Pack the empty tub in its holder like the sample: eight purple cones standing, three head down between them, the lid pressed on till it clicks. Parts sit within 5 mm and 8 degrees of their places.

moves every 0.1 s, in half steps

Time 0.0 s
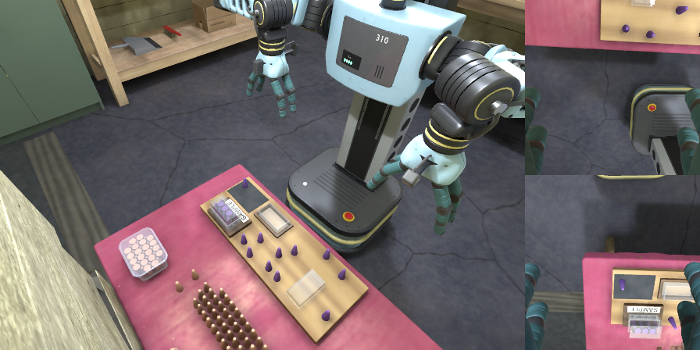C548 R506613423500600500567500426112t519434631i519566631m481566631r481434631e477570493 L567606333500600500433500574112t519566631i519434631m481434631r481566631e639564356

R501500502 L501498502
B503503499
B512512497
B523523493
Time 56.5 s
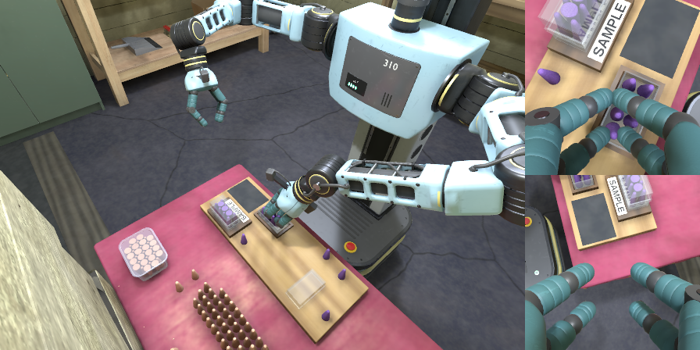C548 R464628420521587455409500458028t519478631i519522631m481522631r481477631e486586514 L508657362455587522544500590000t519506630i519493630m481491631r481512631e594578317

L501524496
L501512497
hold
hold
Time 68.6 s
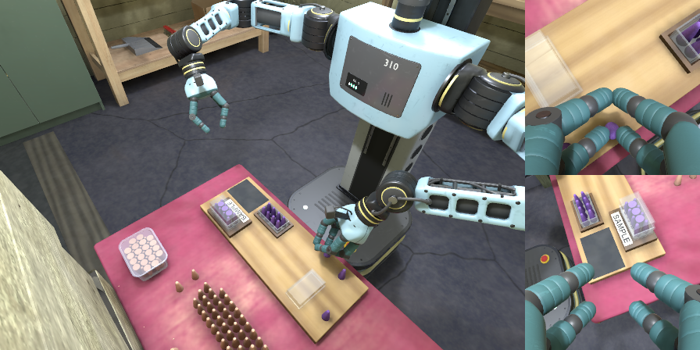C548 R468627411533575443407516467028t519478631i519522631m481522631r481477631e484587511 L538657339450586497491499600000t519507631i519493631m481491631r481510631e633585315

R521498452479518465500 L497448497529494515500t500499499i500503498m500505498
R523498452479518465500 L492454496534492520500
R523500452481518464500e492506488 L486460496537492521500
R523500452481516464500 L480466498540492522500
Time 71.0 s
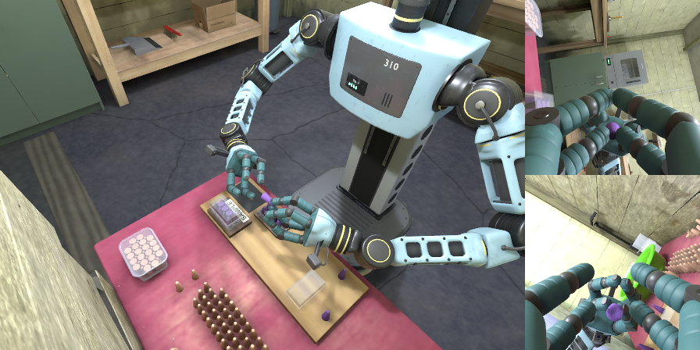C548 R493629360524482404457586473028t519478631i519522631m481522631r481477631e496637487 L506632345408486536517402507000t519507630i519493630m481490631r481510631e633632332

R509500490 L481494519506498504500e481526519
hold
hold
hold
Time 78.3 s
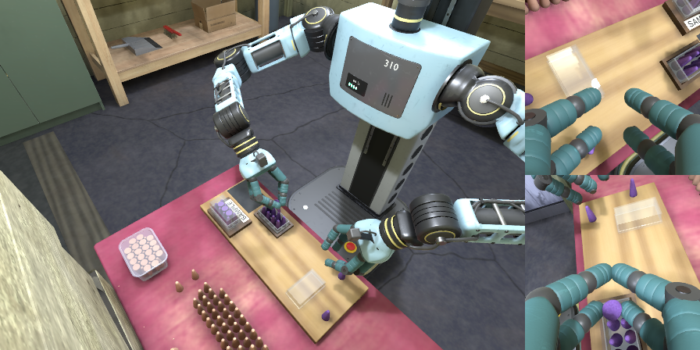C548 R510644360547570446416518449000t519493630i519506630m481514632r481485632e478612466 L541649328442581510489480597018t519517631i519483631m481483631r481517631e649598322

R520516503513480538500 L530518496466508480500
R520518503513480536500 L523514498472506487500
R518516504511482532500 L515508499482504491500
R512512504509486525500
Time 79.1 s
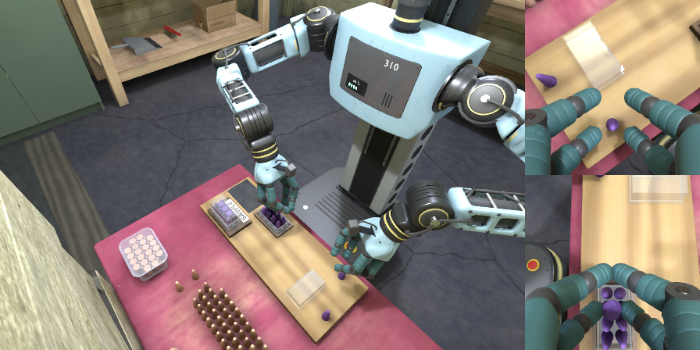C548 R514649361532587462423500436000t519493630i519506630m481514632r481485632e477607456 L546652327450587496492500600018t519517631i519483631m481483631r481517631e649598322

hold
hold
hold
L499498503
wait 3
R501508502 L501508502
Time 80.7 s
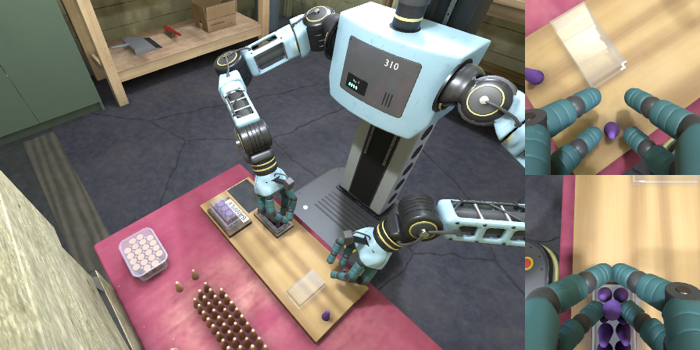C548 R514660361532587462423500436000t519493630i519506630m481514632r481485632e479611457 L545662327450587496492500600018t519517631i519483631m481483631r481517631e648602323

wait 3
Lt500497500i500504500m500503500r500497500
Rt500499500i500501500m500495498r500504498 Lt500495500i500505500m500505500r500495500
Rt500492501i500508501m500502499r500498499 L500498500t500495500i500505500
Rt500486501i500514501m500507499r500494499 Lt500495500i500505500m500505500r500495500
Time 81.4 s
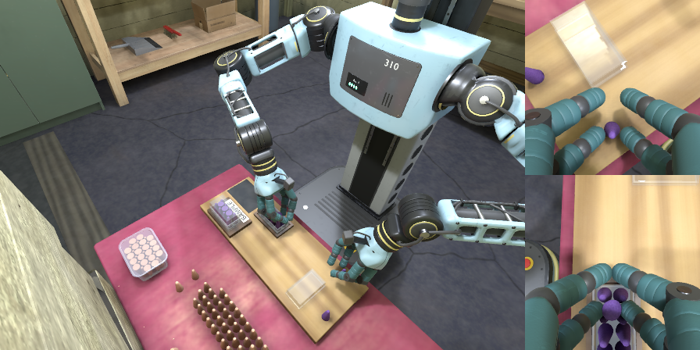C548 R514660361532587461423500436001t519491631i519508630m481514632r481484631e479611457 L545662327450587496492500600010t519513631i519487631m481487631r481514631e648602323

Rt500487501i500514501m500508500r500493500 Lt500495500i500505500m500505500r500495500
Rt500492500m500507500r500494500 Lt500495500i500505500m500505500r500495500
Rr500497500 Lt500495500i500505500m500502500r500498500
Lt500499500i500501500
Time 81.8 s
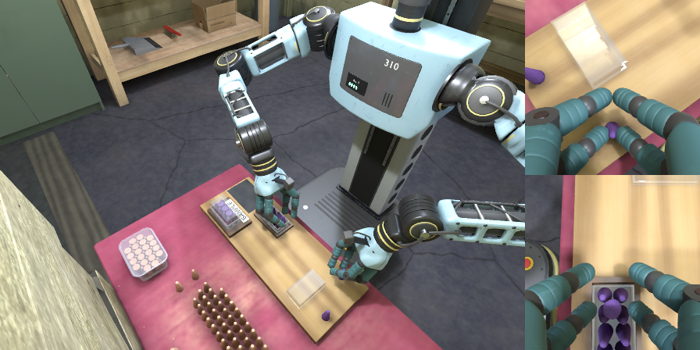C548 R514660361532587461423500436027t519478631i519521631m481522631r481478631e479611457 L545662327450587496492500600000t519507631i519492631m481490632r481511632e648602323

Lt500498498i500505497m500507497r500494497
Lt500495497i500509495m500512495r500489495
Lt500493496i500512494m500514494r500486494
R501492502 Lt500498499i500504498m500506497r500494497
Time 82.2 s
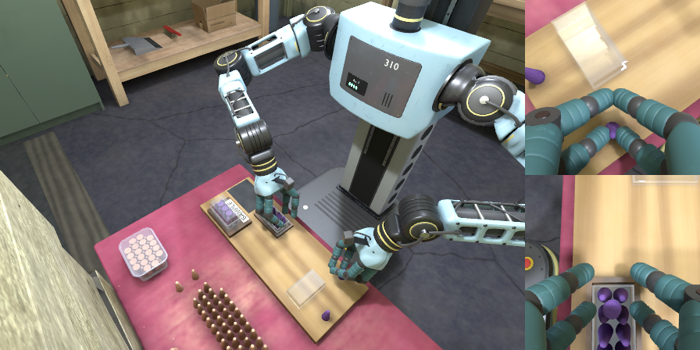C548 R514660361532587461423500436028t519478631i519522631m481523631r481478631e479611457 L545662327450587496492500600000t519506630i519494630m481491631r481510631e648602323

R501482502 L501496502t500499500i500502499m500504498r500495498
R499470503498502494500 L501484502i500501499
R497460503496506489500 L501466502t500499499m500505498
R491460503493512479500 L499446503506498504500t500499499i500502499
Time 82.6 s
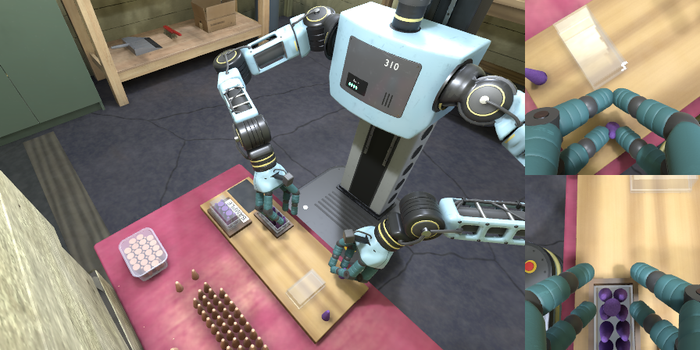C548 R514656361533586461423501437028t519478631i519522631m481523631r481478631e478610458 L545660327450587496492500600000t519507630i519493630m481490631r481510631e648601322

R489462504489518470500 L495436504515496507500t500498499i500503499
R482468504487520464500 L489438504526494514500
R480470505485522463500 L480448505534492518500
R477474506485522463500 L473458507539492520500
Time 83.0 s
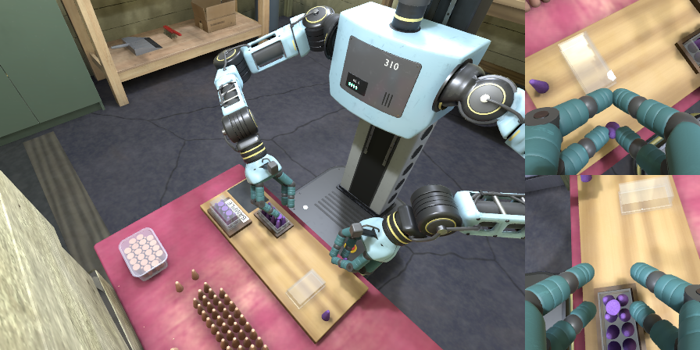C548 R511649361544574450417513446028t519478631i519522631m481523631r481478631e478612465 L543649327444583506489486598000t519507630i519493630m481490631r481510631e650596323

R475474507485522463500 L468468511541492521500
R474476505486522460500 L464474513541492521500
R474476505486522460500 L463480515540490522500
R475478507487522462500 L461482516540490522500
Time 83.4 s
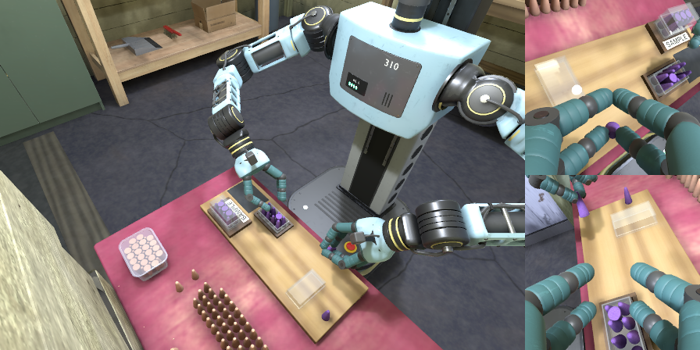C548 R507644362552558437415529456028t519478631i519522631m481523631r481478631e479616473 L537644330434571522487460591000t519507630i519493630m481490631r481510631e650597322

R473478507485522463500 L462482518540490522500
R475478507485522463500 L461482516541492521500
R475480507484522461500 L462484518541490521500
R477480508486522460500 L462484518542490523500
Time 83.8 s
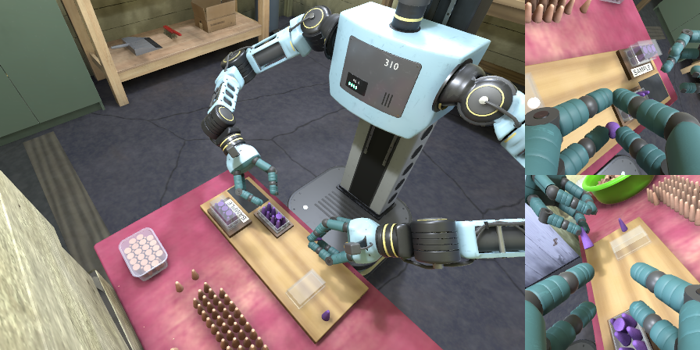C548 R502640362554539426418545464028t519478631i519522631m481523631r481478631e482621479 L530640333424555534489437577000t519507630i519493630m481490631r481510631e647602322

R477480508487522462500 L460486518540490522500
R477480508485522463500e519522529 L460486518540490522500
R477480508485522463500 L460486518540490522500e480552509
R477482508484522461500 L462486520541490521500e479556514
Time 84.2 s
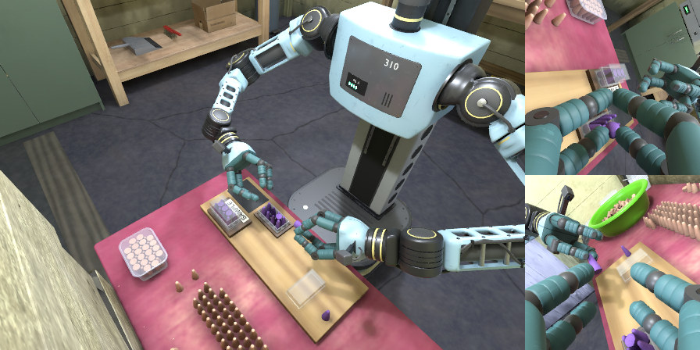C548 R498636363550520416426561470028t519478631i519522631m481523631r481478631e485625485 L522637336415534541495418558000t519507630i519493630m481490631r481510631e644611324

R479482507487522462500 L460486520540490522500e477562519
R479482507487522462500 L460486520540490522500e473570526
R481482507487522462500 L460488520540490522500e471574533
R482482504484522461500 L459488523541492521500e467576539
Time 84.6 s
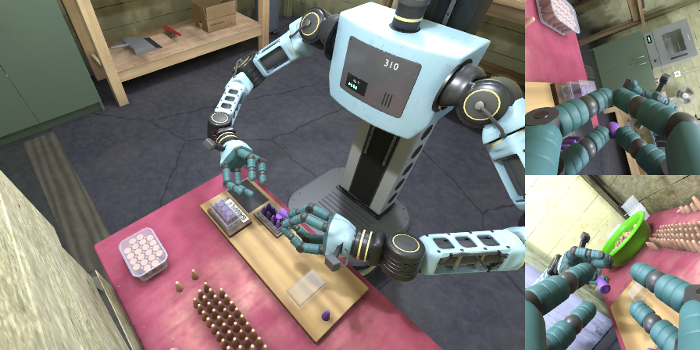C548 R493632364541502409439575474028t519478631i519522631m481523631r481478631e490630489 L515635339410512542504407535000t519507630i519493630m481490631r481510631e640623328

R485482501485522463500 L460488525541490521500e465576546
R495486493485522465500e552552497 L461490527540490522500
R505490485487520469500e555554489 L461492528540490522500e461582569
R517496477489514476500 L466492529529492515500e462566560
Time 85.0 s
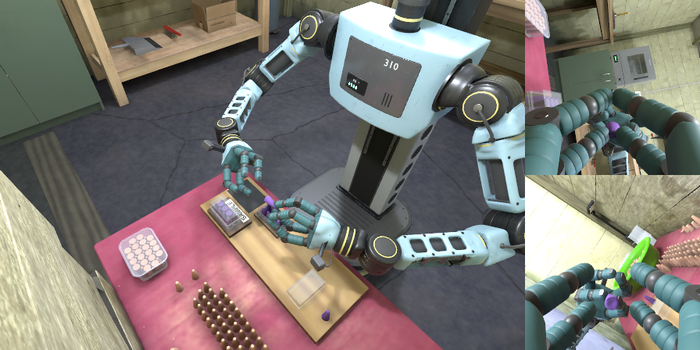C548 R492630363527486405453584474028t519478631i519522631m481523631r481478631e498638489 L507633344408490537515402511000t519507630i519493630m481490631r481510631e634636337

R524498470 L470492530516496509500e468540537
R521500476 L482496521
R514500486 L491498512
hold
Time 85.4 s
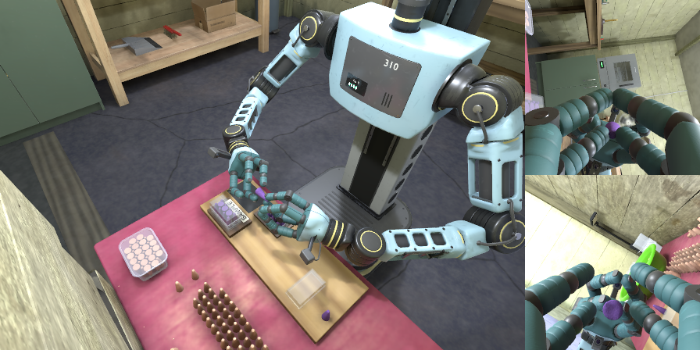C548 R494629359523482404457586473028t519478631i519522631m481523631r481478631e501642485 L503632347407484534519402504000t519507630i519493630m481490631r481510631e630642342

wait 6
L502500499
hold
hold
hold
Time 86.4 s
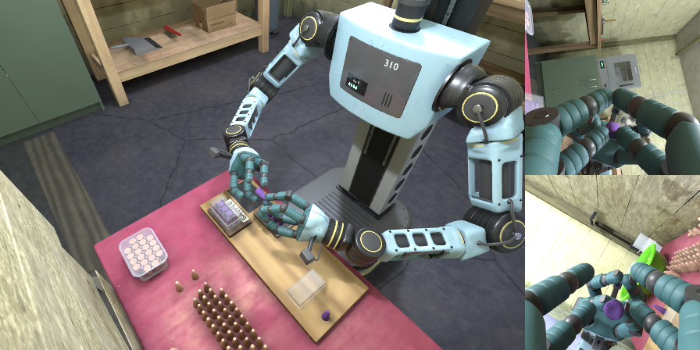C548 R495629359523482404457586473028t519478631i519522631m481523631r481478631e501642485 L503632347407484534519402505000t519507630i519493630m481490631r481510631e630641342

R501500502t500505500i500494500m500494500r500505500 L501498502
R499500503
Rt500505500i500494500r500505500
R500500500t500505500i500494500m500494500r500505500
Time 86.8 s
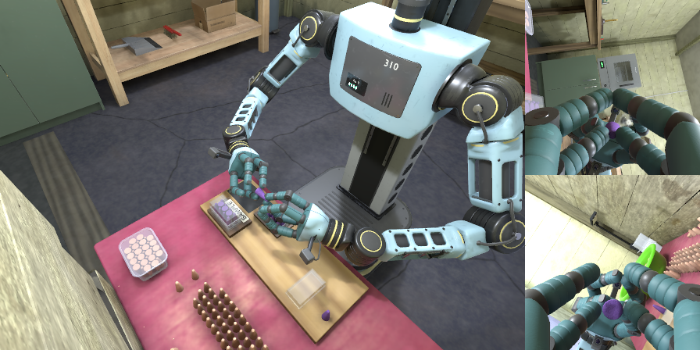C548 R494630359523482404457586473017t519483631i519516631m481517631r481483631e501642486 L503632347407484534519402505000t519507630i519493630m481490631r481510631e630641342

Rt500505500i500494500m500494500r500505500
Rt500505500i500494500m500494500r500505500
Rt500505500i500494500m500499500r500500499
Rt500505500i500494500r500500499
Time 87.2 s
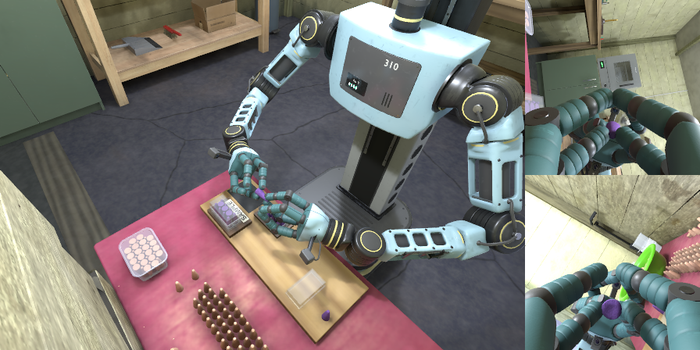C548 R494630359523482404457586473004t519489631i519510631m481515632r481484631e501642485 L503632347407484534519402505000t519507630i519493630m481490631r481510631e630641342

Rt500505500i500494500m500500499
Rt500505500
Rt500502499i500497498m500494498r500503499
Rt500504497i500492495m500489496r500508497
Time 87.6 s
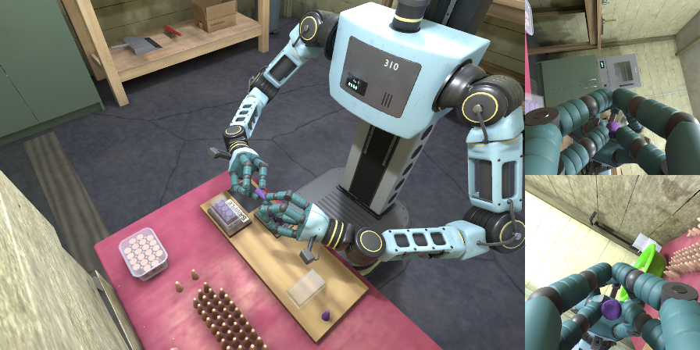C548 R495630359523482404457586473000t519493631i519506631m481514631r481484631e501642485 L503632347407484534519402505000t519507630i519493630m481490631r481510631e630641342

Rt500501498i500495497m500493498r500505499
Ri500496498
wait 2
Lt500499500i500502499m500504498r500496499
Lt500504500i500497500m500500499r500501499
